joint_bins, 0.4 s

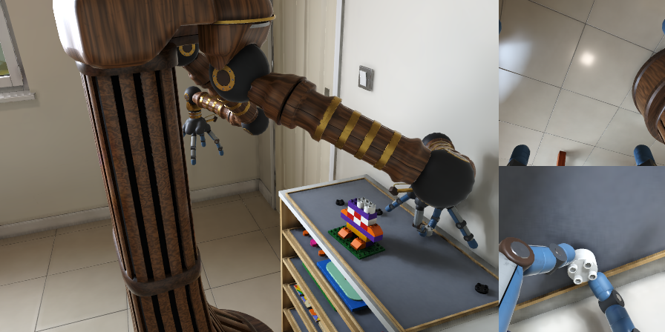R joints 55 68 -105 98 62 -74 34, 679 -274 38, 10 3 -99, 96 26 11, 28, tips 0 -23 180, 138 0 165, 0 24 179, -138 0 165. L joints 10 43 92 104 -44 -99 38, 251 730 15, 0 0 -100, 86 -50 0, 195, tips 0 110 179, 110 0 179, 0 -110 179, -110 0 179. Torso joints 414. Base. Camera -238 -1031 767, 36 83 -42, 91 -41 -4

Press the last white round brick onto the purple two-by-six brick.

132 140 131 163 138 111 142 17 128 128 128 128 128 128 128 128 128 128 128 128 128 128 128 128 128 128 128 255 128 128 128 128 128 128 128 128 128 128 128 128 127 128 128 128
